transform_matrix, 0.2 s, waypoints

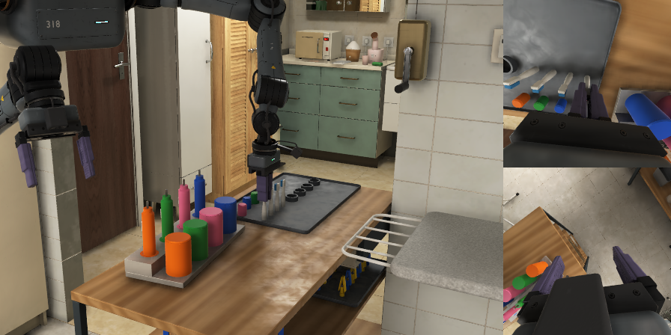R 507 -302 294, 44 -10 -89, -15 -99 3, 94. L 415 333 74, 0 0 -100, 27 -96 0, 10. Camera 1459 -793 619, -67 69 -29, 72 70 1
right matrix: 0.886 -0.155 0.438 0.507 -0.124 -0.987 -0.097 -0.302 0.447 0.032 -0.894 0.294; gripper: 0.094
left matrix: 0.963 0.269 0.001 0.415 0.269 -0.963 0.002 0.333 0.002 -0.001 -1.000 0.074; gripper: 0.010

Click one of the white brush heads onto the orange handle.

right matrix: 0.886 -0.152 0.438 0.507 -0.122 -0.988 -0.096 -0.302 0.447 0.032 -0.894 0.294
left matrix: 0.961 0.278 0.002 0.415 0.278 -0.961 0.001 0.333 0.002 -0.001 -1.000 0.089; gripper: 0.000
